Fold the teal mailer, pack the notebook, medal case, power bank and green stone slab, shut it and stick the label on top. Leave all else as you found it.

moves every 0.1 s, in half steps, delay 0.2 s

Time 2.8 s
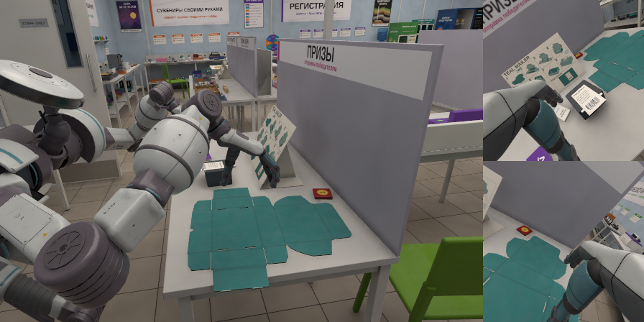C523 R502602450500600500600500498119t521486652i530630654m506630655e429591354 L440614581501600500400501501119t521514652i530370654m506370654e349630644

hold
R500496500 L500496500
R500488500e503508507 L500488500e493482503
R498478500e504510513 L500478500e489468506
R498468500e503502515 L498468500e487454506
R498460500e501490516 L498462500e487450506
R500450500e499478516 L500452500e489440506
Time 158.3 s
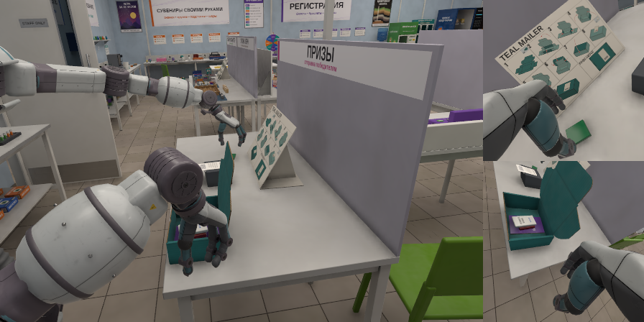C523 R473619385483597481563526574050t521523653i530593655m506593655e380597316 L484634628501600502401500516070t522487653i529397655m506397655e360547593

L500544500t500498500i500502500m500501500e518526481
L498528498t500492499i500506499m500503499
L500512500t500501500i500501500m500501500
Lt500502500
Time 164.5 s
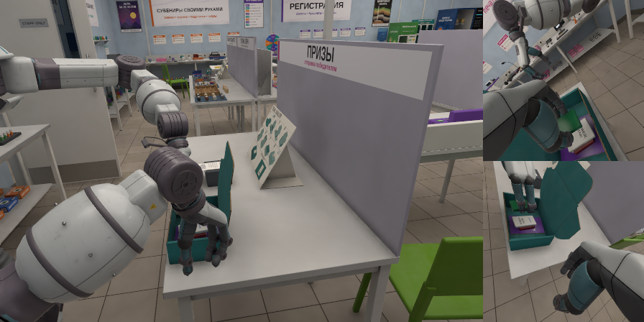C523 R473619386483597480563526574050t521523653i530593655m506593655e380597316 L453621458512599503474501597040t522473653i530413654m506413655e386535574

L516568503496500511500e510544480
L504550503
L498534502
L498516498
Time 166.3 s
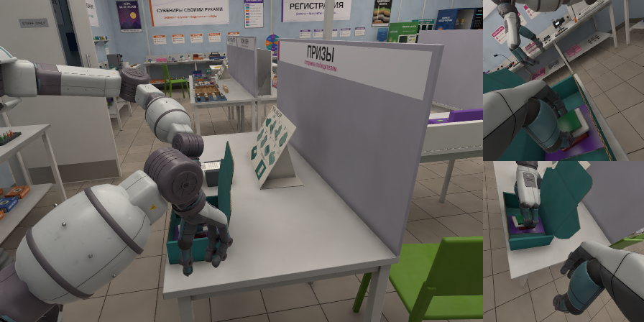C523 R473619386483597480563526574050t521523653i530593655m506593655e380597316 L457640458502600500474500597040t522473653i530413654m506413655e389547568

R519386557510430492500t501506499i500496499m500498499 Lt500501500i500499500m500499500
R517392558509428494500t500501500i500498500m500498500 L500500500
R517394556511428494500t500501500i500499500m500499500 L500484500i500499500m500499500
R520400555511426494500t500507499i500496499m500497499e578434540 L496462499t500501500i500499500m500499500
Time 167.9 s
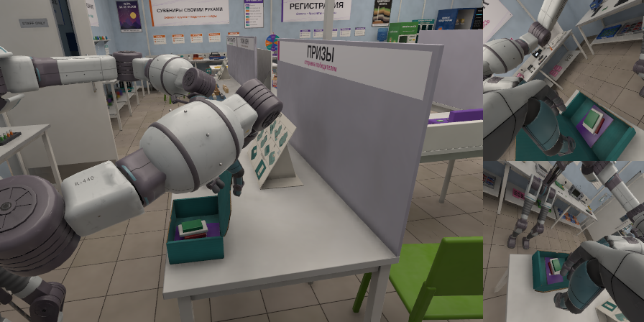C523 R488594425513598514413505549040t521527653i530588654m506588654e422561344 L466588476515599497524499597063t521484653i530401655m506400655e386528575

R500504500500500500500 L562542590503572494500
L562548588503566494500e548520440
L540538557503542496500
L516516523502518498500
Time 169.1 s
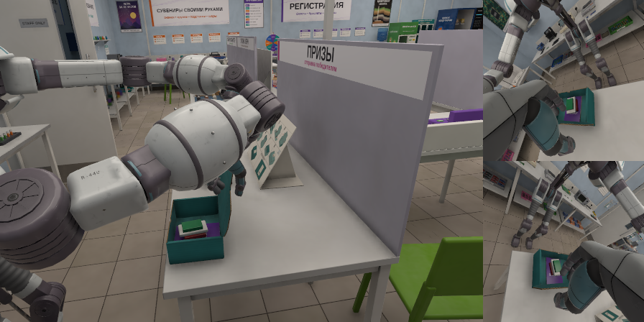C523 R488595426514598515411505546040t521527653i530588654m506588654e422561344 L482592498517598488574495567063t521484653i530401655m506400655e395533563

hold
hold
R495526503500504500500 L495526495500496500500t500496500i500503500m500503500
R491552506502510502500 L489550492500490502500t500492500i500506500m500507500
R486564508503520505500 L486562489497480504500t500494500i500509500m500510500e482530519
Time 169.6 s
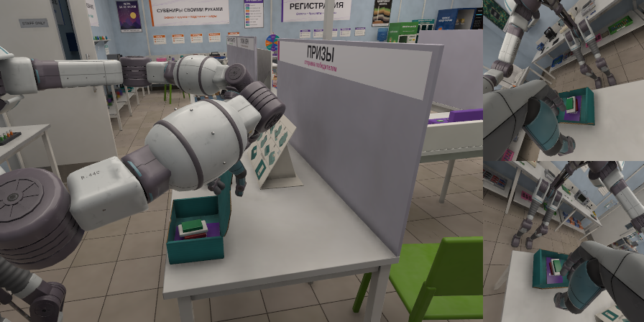C523 R488595426514598515411505546040t521527653i530588654m506588654e422561344 L482593498517598489574495567063t521484653i530401655m506400655e395534563

R488546510506532503500 L488544487493468503500t500496500i500505500m500506500e474522530
R486524509507548505500 L486524487491452502500t500497500i500505500m500505500e461516545
R482510511509560506500 L485510485489440504500t500497500e450516555
R480500510511568508500 L484500487487434504500t500496500e443510562
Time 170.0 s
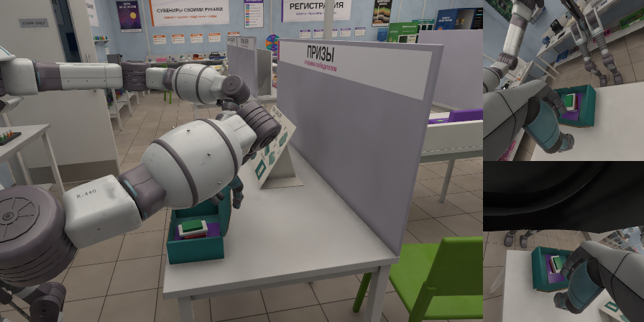C523 R486605427513598515418503557040t521527653i530588654m506588654e418567341 L480602496516598489565497576048t522477653i530409655m506409655e393538566

R480498510513570507500 L485496485487432504500t500498499i500502499m500502499e439506561
R480494510515570507500t500502500 L485494485487430504500t501495499i500504499m499503499e437498561
R479492512515570507500 L483492482485430503500t501493499i500504499e438492557
R476492518515570507500t502507500i500498500m499498500 L482490476484430501500t502492499i500503500m499503499e443482552
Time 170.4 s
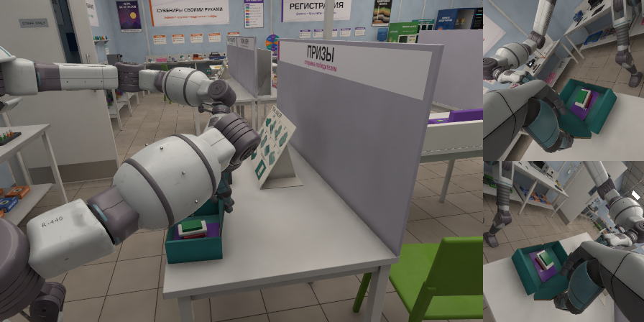C523 R482606430516598514456495590042t520525653i530588654m506588654e407574327 L477603493518598490521506598043t520475653i530413654m507412655e380539579

R475490526515568505500t503510499i500496500 L481490470485432501500t502494499
R472494537516560503500 L481492460486442499500i500502500m500503500
R475492542514546501500m500499500 L486492455488456498500t501496500i500501500m500501500
R483496533508528500500t502504500 L492494466492474498500t501498500i500499500
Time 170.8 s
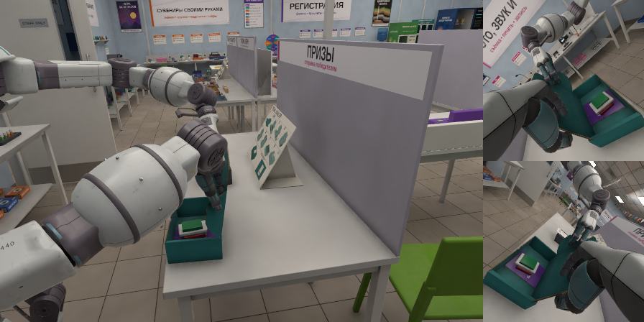C523 R478605433518597514502485599037t519528653i530585654m506586654e398577317 L473602488521597491474515595035t520472652i530416654m506416653e371534588

Rt502502500i500501500 L499498485t502499500
Rt502501500i500502500m500501500e499494496 Lt502500500m500498501
Rt502501500 Li500499500
Rt502501500i500502500
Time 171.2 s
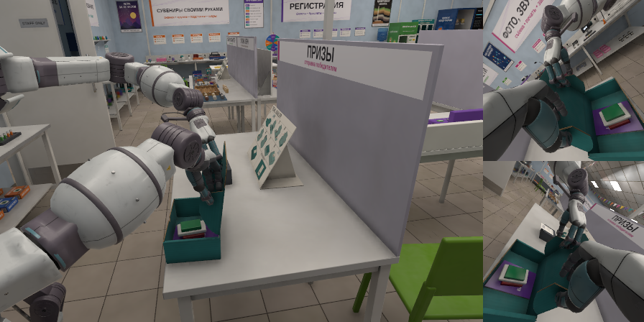C523 R475604439520597515519481596035t519529653i530585654m506585654e397578316 L472601482523597490459519589036t520472653i530416654m506417653e371531588

Lt501500500
Rt502501500 Li500499500m500498500
Rt502505499i500498500m500499500 Lt502496500i500501500m500499500
Rt502510498i500494499m500497499 Lt502490499i500505500m500501500
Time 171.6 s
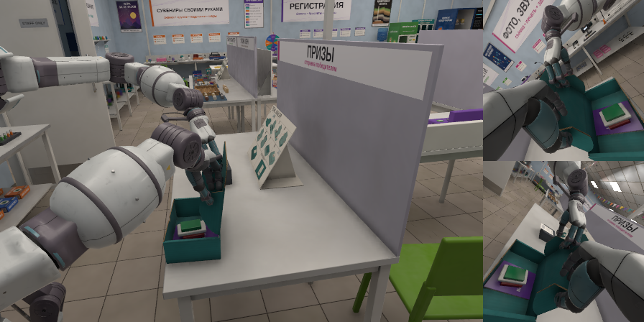C523 R475604439520597515518481596038t520528653i530587654m506586654e397577316 L472601482523597490460519589038t520474653i530415654m506416654e371531588

Rt502516497i500491499m500496499 Lt503484497i499509498m500503499
Rt502515497i500493499m500496499 Lt502485497m500504499
Rt502514497i500494499m500496500 Lt502486497i500507498m500505499
Rt502511498i500495499m500496500 Lm500504500
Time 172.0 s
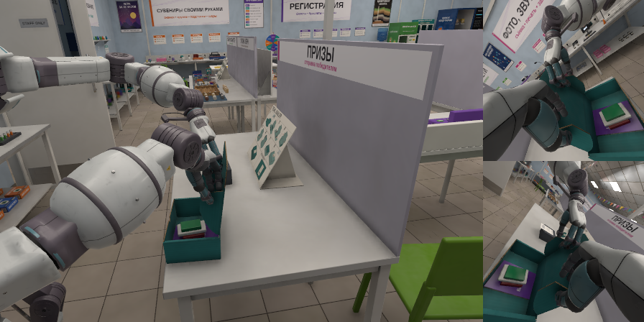C523 R475604439520597515518481596025t521536652i530580653m506582653e397577316 L472601483523597490460519589025t521466652i530422653m506418653e371532588

Rt501509498i500496499m500496500 Lt501492499i500504500m500504500
Rt501508498i500496499m500496499 Lt501493499i500503500m500503500
R500500500t501508498i500496499m500496499 L500500500t501493498i500503500m500503499
Ri500497500 Lt501492498i500504500m500504500
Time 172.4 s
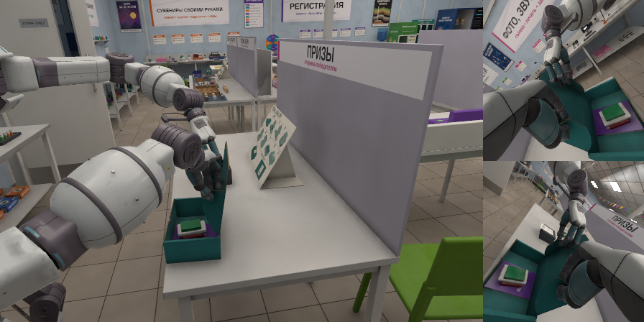C523 R475604439520597515518481596012t522544651i530574652m506578653e397577316 L472601483523597490459519589013t522458651i530427652m506423653e371531588

Rt501506499i500498500m500498500
Rt501507499i500497500m500498501 Lt501493499i500503500m500503500
Rm500498500 Lt501493498i500503499m500503499
R490504498502500492500t501508498i500495499m500497500 L492504498502500492500t501493498i500504499m500503499
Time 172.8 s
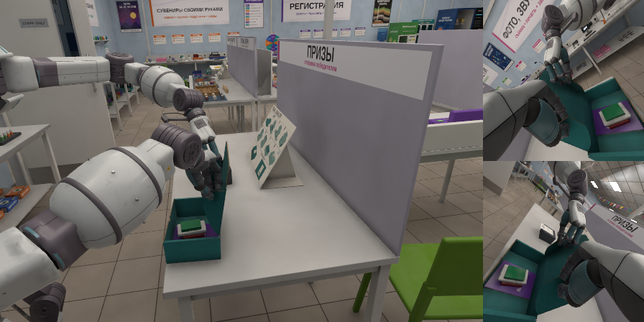C523 R475604439520597515518481596005t522547650i530571652m506574652e397577316 L472601483523597490459519589004t522454650i530431652m506427653e371532588

R472514497502500478500t501509497m500497499 L472512497502500478500t501492498m500503500
R453522493503498466500i500494499m500497500 L452518495505502466500i500504499
R446526494503498462500i500493498 L444522493505502462500i500506498e444536534
R450528494503498462500 L449524492505502462500m500502500e439572533
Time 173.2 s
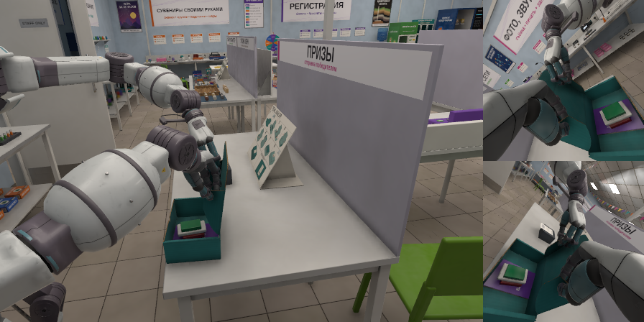C523 R472605438529594516517478596001t522549650i530572653m506570652e391578311 L470602482532594491461522589000t522452650i530431652m506431652e366531591

R456530495505498464500i500492498m500499500 L454526493503502464500t501492498i500507498e433592528
R458534496503498464500 L456530493505504464500e433594521
R460534494503498464500t501506499i499492497 L458530494505502462500e434586516
R460540494503498464500t501507499i499491497m500499500 L459538492505502462500t501491498i499508498m500501500e437586510
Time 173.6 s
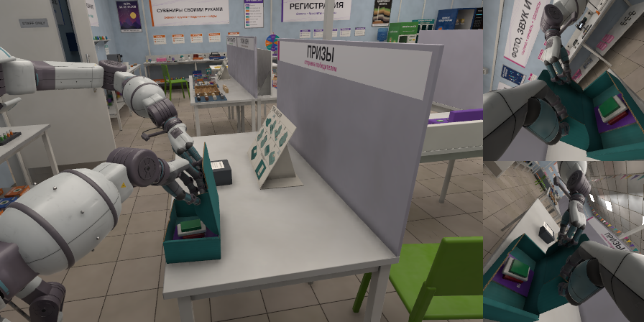C523 R464608437549585519510473596000t522550650i530571653m506569653e381581304 L461605482552585493467527591000t522452651i530432653m506433652e357542596

R462546495503498464500 L461542492505502464500e436586504
R466550495501498464500t502508498m500499500e427544490 L461546492507504465500t502490497m500502500e435590497
R470548498501496464500t502509498i500490497m500498500e432538493 L469546494507504465500t502489497i500509497e434588493
R474550499501496465500e433542499 L471550494507502465500m500502500e435590487
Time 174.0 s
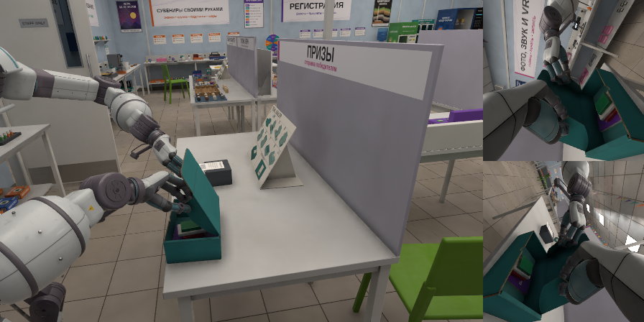C523 R456614436568570521502469595000t521550651i529571654m506568653e367589299 L453611481571570495476531592000t521452652i529432654m506434653e344559598

R476548499502498468500t502509497e431550507 L474548495505502466500t502488496e434590481
R480548500502498470500e428556514 L479546494504502468500e433588477
R484548499502498470500e426560522 L481546494506502471500e432590470
R486544499501498472500e427558529 L485542495505502473500e434586465
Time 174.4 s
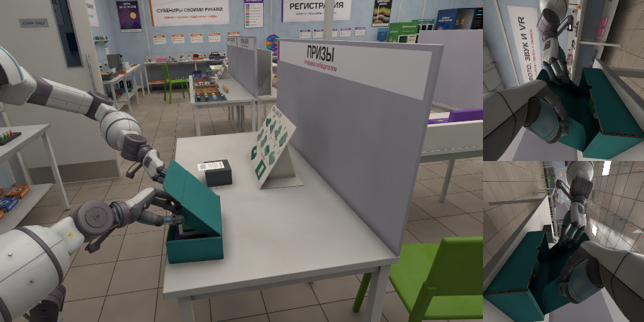C523 R450623435584550523492468595000t521550651i529570654m506567653e350600299 L448620480587549497485532594000t522452652i529432654m506435653e328580595

R492534500500500482500e451540521 L489532496503502482500
R498514502
hold
L502504498502500500500
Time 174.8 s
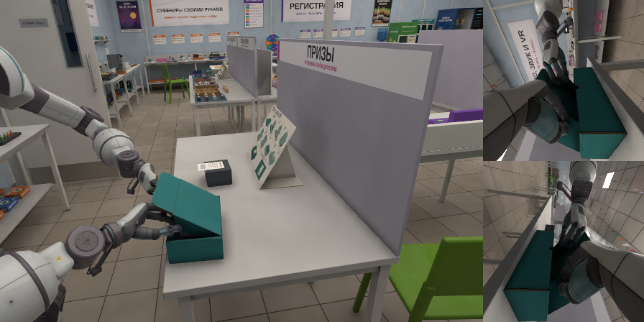C523 R448629435590535524487469594000t521550651i529570654m506567653e339607303 L445626480593536497491531595000t522452652i529432654m506436653e318591591

hold
Rt503510497i500490496m500501500
hold
Rt502505499i500495498 Lt501494498i500505498m500499500
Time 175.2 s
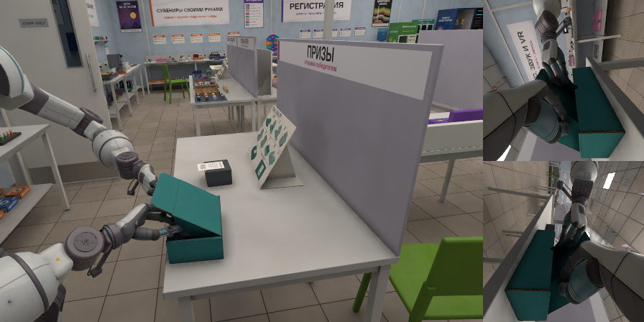C523 R448629435590535524487470594000t521549651i529570654m506567653e339608303 L445626480593535497491530595000t522452652i529432654m506436653e318591591

R502500500500500502500t499500500i499500500m500499500 L504500501t500501500i500500501m500501500
R502500500502502502500t500499500i500501500m500499500 L504498503498502502500i500499500m500499500
R502498500i500501500m500501500 L506496503
R502498500500502502500t500500499i500501500 L505498505498502502500t501500500i500499499m500498500
R502496498500502502500t500500499i500502500m500502500 L505496505t500501500i500498500m500498500
